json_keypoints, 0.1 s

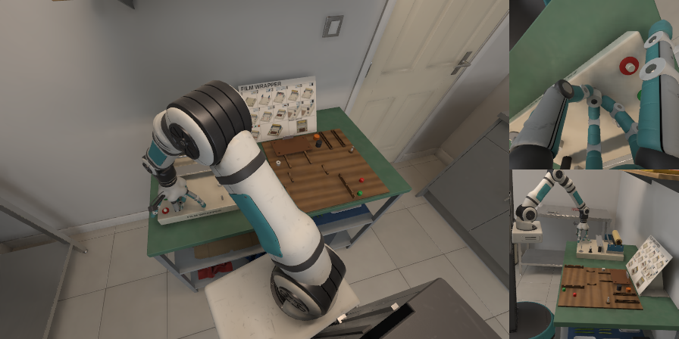R 529 219 83, 0 0 -100, 97 -24 0, 16, tips 0 -16 146, 100 -33 140, 10 13 146, -9 13 146, -88 -29 145. Base. Camera 11 154 818, 57 -29 -77, -45 -89 0
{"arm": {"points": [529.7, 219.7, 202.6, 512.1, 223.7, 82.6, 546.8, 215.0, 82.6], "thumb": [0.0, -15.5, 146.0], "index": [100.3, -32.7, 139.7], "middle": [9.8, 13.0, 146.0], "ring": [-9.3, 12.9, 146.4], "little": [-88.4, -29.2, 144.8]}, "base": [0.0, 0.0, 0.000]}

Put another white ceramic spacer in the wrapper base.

{"arm": {"points": [528.8, 219.3, 196.6, 518.5, 221.4, 76.6, 538.6, 216.4, 76.6], "thumb": [0.0, -5.6, 140.7], "index": [100.1, -32.7, 139.9], "middle": [2.9, 5.9, 141.0], "ring": [-2.9, 5.7, 141.4], "little": [-88.5, -29.3, 144.8]}}
